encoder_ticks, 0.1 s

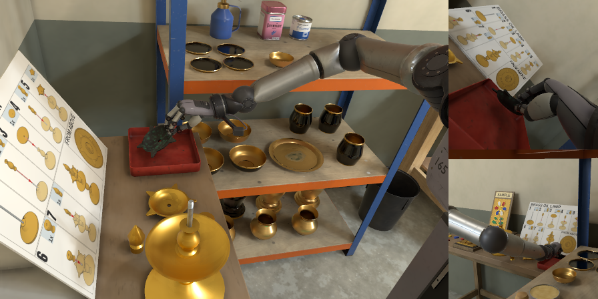R joints 36 78 117 91 -89 12 -12, 572 -351 70, 62 11 -78, 77 14 63, 0, tips 12 36 103, 20 43 105, 5 45 105, -8 37 47. Torso joints 768. Base. Camera 549 392 578, -12 -79 -60, -99 7 10
2462,2930,3377,3078,1034,2181,1915,0,12,36,103,20,43,105,5,45,105,-8,37,47,768,0,0,2048

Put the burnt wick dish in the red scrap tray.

2541,2911,3301,3052,1214,2094,1745,0,23,78,69,13,17,87,3,19,84,-8,36,47,768,0,0,2048
